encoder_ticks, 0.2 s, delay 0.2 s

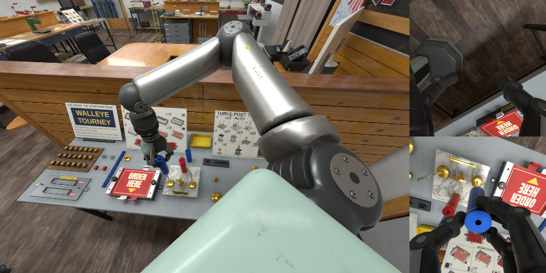R joints 110 26 -113 112 -69 12 107, 476 -100 274, -1 2 -100, 40 92 2, 30, tips 0 -24 144, 23 5 146, 0 24 146, -23 1 146. L joints 116 75 -128 115 -76 1 -49, 421 422 223, 0 0 -100, 100 4 0, 56, tips 0 37 145, 23 -95 136, 0 -36 147, -23 -95 136. Torso joints 907. Base. Camera 116 -48 781, 51 -42 -75, -63 -77 0
3300,2347,757,3318,1265,2183,3269,30,0,-24,144,23,5,146,0,24,146,-23,1,146,3364,2898,596,3357,1188,2055,1485,56,0,37,145,23,-95,136,0,-36,147,-23,-95,136,907,0,0,2048

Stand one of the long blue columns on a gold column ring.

3291,2346,753,3316,1269,2173,3267,15,0,-14,141,23,1,145,0,14,144,-23,-1,145,3365,2898,596,3357,1188,2056,1485,56,0,37,145,23,-99,132,0,-35,147,-23,-99,132,907,0,0,2048
